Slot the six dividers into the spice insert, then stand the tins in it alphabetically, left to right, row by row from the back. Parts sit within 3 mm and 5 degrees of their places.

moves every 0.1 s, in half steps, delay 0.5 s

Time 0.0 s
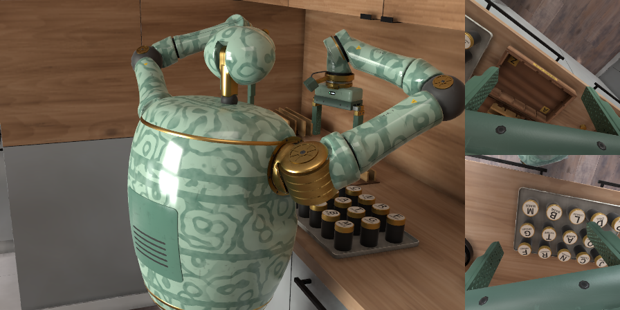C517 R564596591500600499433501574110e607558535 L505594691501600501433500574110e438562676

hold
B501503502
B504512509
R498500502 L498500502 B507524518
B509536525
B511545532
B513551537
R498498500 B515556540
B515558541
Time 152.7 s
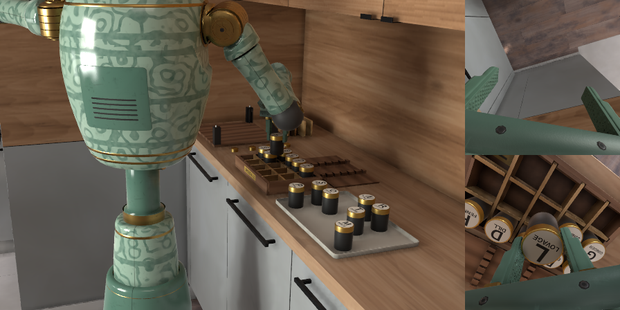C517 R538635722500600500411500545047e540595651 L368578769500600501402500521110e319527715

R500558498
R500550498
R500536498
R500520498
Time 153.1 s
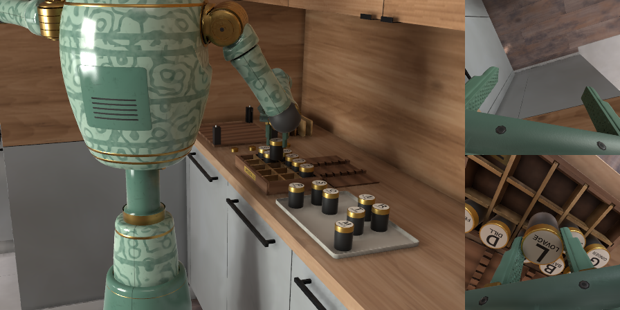C517 R538641722500600499411500545047e539596650 L368578769500600501402500521110e319527715

hold
hold
R500502500500500500515
hold
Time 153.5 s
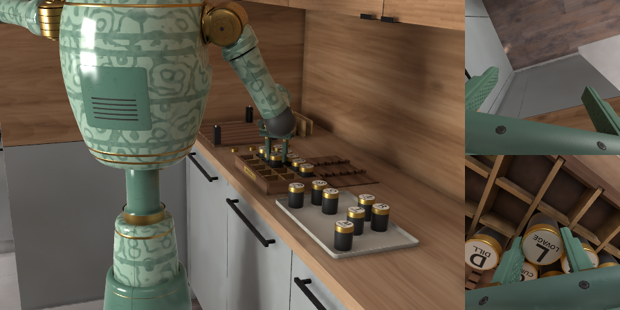C517 R538653721500600499411500546047e535599649 L368578769500600501402500521110e319527715

hold
hold
R500494498
R500476498e498500500
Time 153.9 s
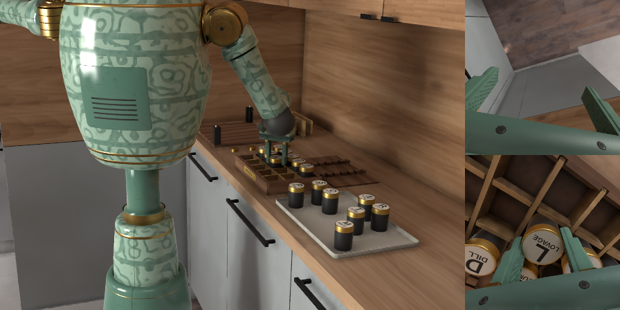C517 R538655721500600500411500546047e535599649 L368578769500600501402500521110e319527715

R500456496
R501438482
R507428462
R513438435500498500500
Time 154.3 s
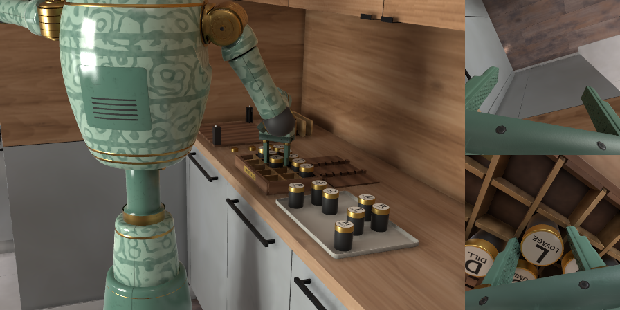C517 R538655721500600500411500546062e535599649 L368579769500600501402500521110e319527715

R519454411
R522466399498498502500e530472406
R522472395498496502500e518470401
R522478395498496500500e506468398
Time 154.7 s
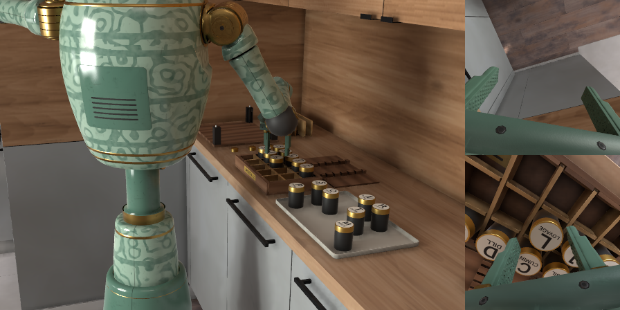C517 R539644719500600500411500545062e536598647 L368579770500600500402500521110e319527715

R522482395498496500500e490468399
R522486395e474472402
R522492393498498500500e457476406
R523496391498496500500e443480411
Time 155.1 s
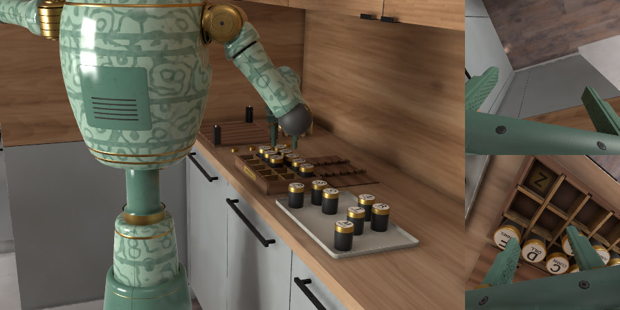C517 R544634699500600501410500544062e544593630 L368578769500600501402500521110e319527715

R523498391e430482420
R523502391496498500500e423486432
R523506391498496500500e422484442
R525510392498496500500e422486452
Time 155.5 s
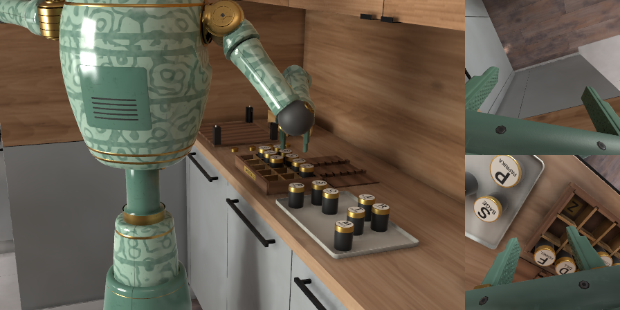C517 R549630676500600501409500542062e542587608 L368578769500600501402500521110e319527715

R525514392498498500500e425488464
R522516393498498500500e432490473
R522518393498498500500e439492479
R524522394498498500500e447498490
